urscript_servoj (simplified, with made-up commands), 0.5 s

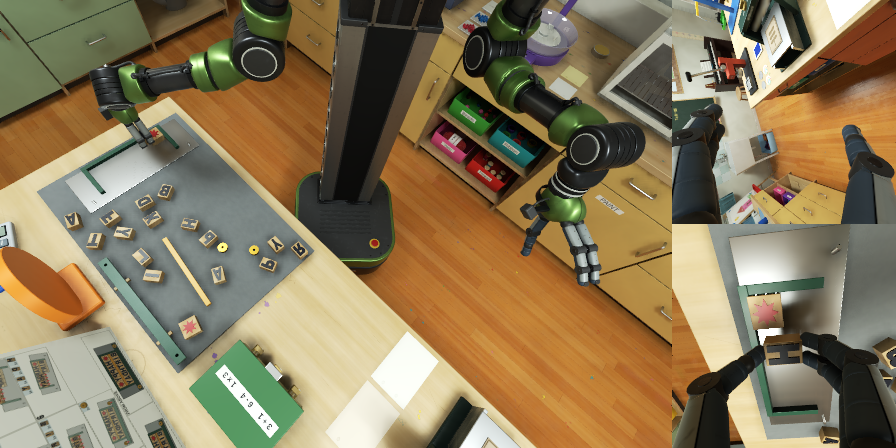R joints 86 6 71 -37 -55 -114, 63 -671 71, 0 0 -100, 72 70 0, 35, tips 0 -27 145, 12 25 147, -12 25 146. L joints 10 -12 124 0 -100 -1, 495 295 301, 77 14 -62, -61 -9 -78, 126, tips 0 75 145, 12 -74 147, -12 -74 147. Torso joints 816. Base. Camera 679 -203 869, -41 10 -91, 2 99 10
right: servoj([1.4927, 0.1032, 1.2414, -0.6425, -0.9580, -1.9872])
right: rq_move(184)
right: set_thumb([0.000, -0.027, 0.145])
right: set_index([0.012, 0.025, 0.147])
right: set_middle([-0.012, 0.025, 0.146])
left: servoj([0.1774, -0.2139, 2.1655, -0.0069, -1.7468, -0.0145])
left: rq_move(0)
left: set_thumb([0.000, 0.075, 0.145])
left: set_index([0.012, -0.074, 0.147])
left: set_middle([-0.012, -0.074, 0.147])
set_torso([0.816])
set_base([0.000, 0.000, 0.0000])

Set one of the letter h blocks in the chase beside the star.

right: servoj([1.4886, 0.1383, 1.1568, -0.6540, -0.9416, -1.9800])
right: rq_move(214)
right: set_thumb([0.000, -0.017, 0.142])
right: set_index([0.012, 0.017, 0.145])
right: set_middle([-0.012, 0.017, 0.144])
set_base([0.000, 0.000, 0.0003])
